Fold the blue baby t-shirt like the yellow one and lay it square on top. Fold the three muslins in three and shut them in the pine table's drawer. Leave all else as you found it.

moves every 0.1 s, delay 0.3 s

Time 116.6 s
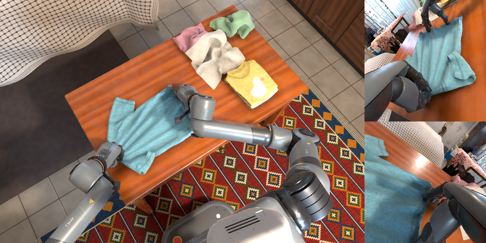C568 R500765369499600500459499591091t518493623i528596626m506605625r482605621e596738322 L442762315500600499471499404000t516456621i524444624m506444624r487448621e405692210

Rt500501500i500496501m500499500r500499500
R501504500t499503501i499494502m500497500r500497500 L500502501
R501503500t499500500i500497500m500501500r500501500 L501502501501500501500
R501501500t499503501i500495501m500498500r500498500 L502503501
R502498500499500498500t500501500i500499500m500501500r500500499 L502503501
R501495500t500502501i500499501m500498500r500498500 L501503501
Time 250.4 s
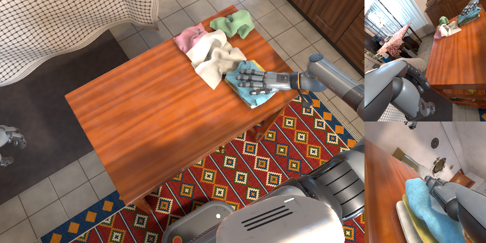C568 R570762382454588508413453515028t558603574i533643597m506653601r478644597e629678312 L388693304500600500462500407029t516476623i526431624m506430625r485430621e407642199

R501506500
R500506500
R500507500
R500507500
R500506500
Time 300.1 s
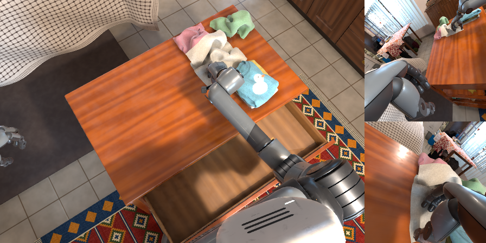C568 R529765396500600501480499598042t516518623i526575624m506577624r485575621e580720295 L388693303500600500462500407029t516476623i526431624m506430625r485430621e407642199

Rt500495503i500500501r501493500
R501506498t499493503m500498501r500495500
R501507498t499494502r500496500
R501508499m500499501r500497500
Rt499494502i500501501r500497500
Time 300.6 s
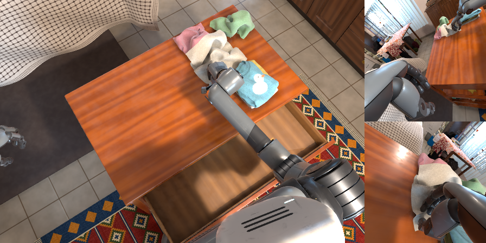C568 R529766396499600502480498598015t518535621i525565623m506569623r486567621e580720295 L388693304500600500462500407029t516476623i526431624m506430625r485430621e407642199

Rt499493502
Ri500502501r500500501
Rt499490502i500505501m500503501r500505500
Rt499487502i501508501m500506500r499510500
Rt500487502i501509501m500506500r499510500
R502508499t500486502i501508500m500505500
Rt500486502
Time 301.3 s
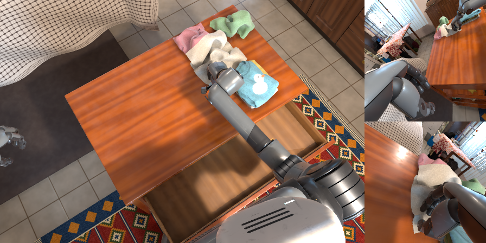C568 R529766396499600502480498598019t517532622i525566624m506568624r486565621e580720294 L388693303500600500462500407029t516476623i526431624m506430625r485430621e407642199

Rt500486501
Rt500487501i500499500
R502508498t500498501i500501500r500497500
Rt500509500i500496500m500498500r500496500
Rt501521496i499490499m500495499
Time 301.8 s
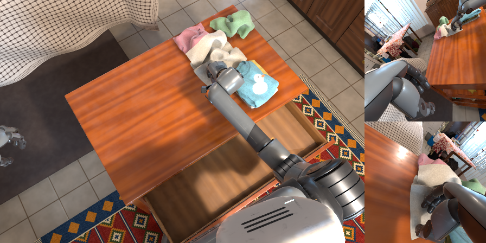C568 R529765396499600502480498598037t517522623i526575624m506574624r485574621e580720295 L388693304500600500462500407029t516476623i526431624m506430625r485430621e407642199

Rt503531491i499484497m500492498
Rt502523493m500492498r500498500
Rt500505499i500495499m500495500r500496500
Rt499493504i500501501r501494500
R501505498t499490504i500503501m500500501
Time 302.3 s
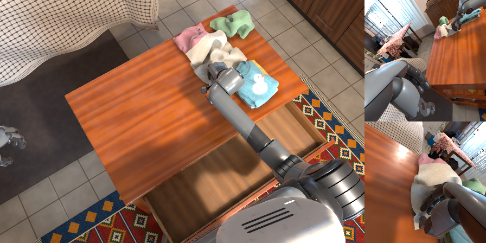C568 R529766396499600502480498598005t519544618i525563623m506568623r485570621e580720295 L388693304500600500462500407029t516476623i526431624m506430625r485430621e407642199

Rt499492503i500503501m500500501r500496500
Rt499494502i500503501
Rt499494502i500503502m500501501
R501507499i500504501
Rt499494502i500504501r500499500
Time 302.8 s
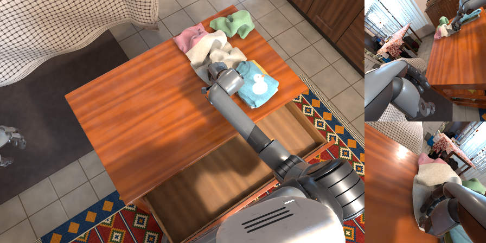C568 R529766396500600502480498598008t518539621i525562623m506565623r486563621e580720294 L388693304500600500462500407029t516476623i526431624m506430625r485430621e407642199

hold
Rt500494502
Ri500503501m500501501
Rt500492502r500502500
Ri500499501m500498501
Rt500501500i500500501m500499500r500500499
R501508499t501510497i500495499m500497499r500498500
Rt502516494i499492497m500496498
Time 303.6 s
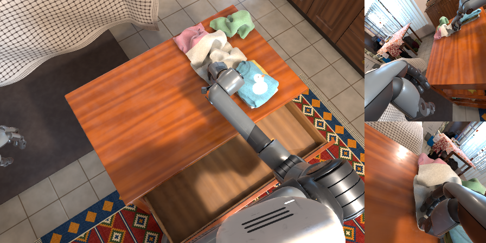C568 R529766396499600502480498598011t517537621i525564623m506565624r486562621e580720294 L388693303500600500462500407029t516476623i526431624m506430625r485430621e407642199

Rt503521491i499488496m500494498r500498500
Rt502518492i499489496m500494498
Rm500495499r500499500
Rt503514493i499489496m500496499r500498500
Rt503514493i499488496m500496499r500497500
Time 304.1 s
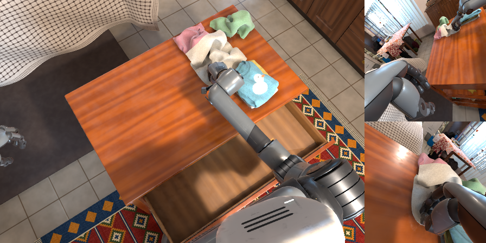C568 R529766396499600502480498598000t518548618i525558622m506559622r486561621e580720294 L388693304500600500462500407029t516476623i526431624m506430625r485430621e407642199

Rt499486506i500505502m500503502r500498500
Rt499490506i500502502m500500502r500495500
Ri500501502m500499502r500495500
Rt500498502m500497501r500495500
R500502501500500500500t500499502i500498501m500496501r500495500
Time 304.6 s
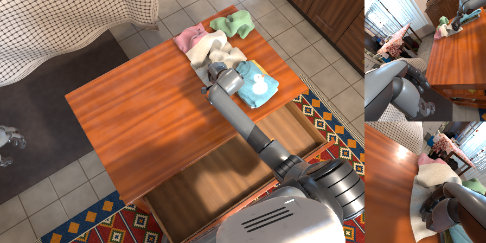C568 R529766396499600502480497598000t517550619i525559623m506557623r486558621e580720294 L388693304500600500462500407029t516476623i526431624m506430625r485430621e407642199

Rt500500502i500497501m500496501r500495500
Rt500502501i500496500m500495500r500496500
Ri499494500m500494500
Ri499493499m500494499
Ri499492499
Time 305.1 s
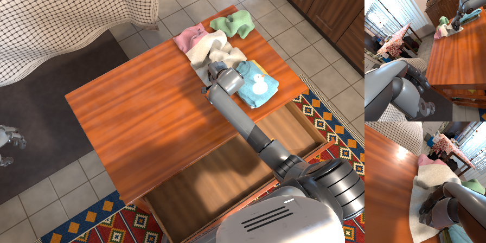C568 R529765396499600503480497598000t517544624i524558625m506554625r487550621e580720294 L388693304500600500462500407029t516476623i526431624m506430625r485430621e407642199

R500502499t501510497i499494498m500496498
R499499499t503523491i499487494m500493496
R497494499500499500500t505535484i498481491m500489494
R495486499500498500500t505536481i498479490m500488493
R494482499500498500500t506535482
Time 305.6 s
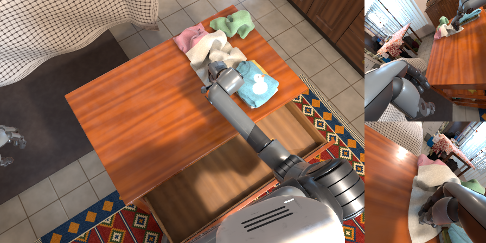C568 R529765396499600503480497598000t517543625i524553626m506550626r487548621e580720294 L388693304500600500462500407029t516476623i526431624m506430625r485430621e407642199

R494482499
R494485499500499500500
R495490499500498500500t501495500i500497499m500501499r500503500
R498495500
Rr500503500
